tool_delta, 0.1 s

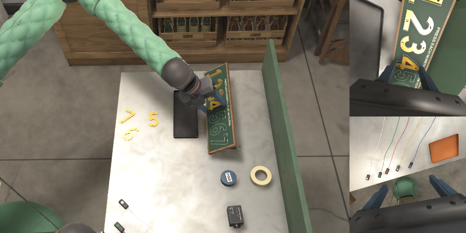R -204 892 176, 0 100 0, -8 0 -100, 110. L 98 1007 720, 57 82 0, 82 -57 1, 59. Camera 1071, -3 83 56, 100 3 0

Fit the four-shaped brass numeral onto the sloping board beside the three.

R500500500500500500500 L500500501500500500485
